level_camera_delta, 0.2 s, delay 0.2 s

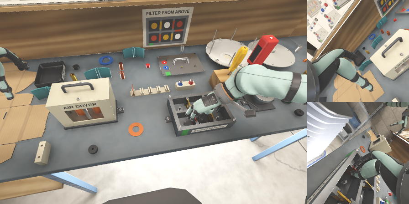R 156 455 269, -8 99 6, -98 -7 -19, 4, tips 13 30 104, 20 47 105, 6 47 105. L -327 275 263, 0 100 0, 17 0 -98, 81, tips 13 10 103, 18 -89 104, 3 -90 105. Base. Head -10 46. Camera 1350, 2 80 59, 100 -2 0

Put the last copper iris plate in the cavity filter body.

R500500500500500500510t500495500i500505500m500506500 L500500500500500500500
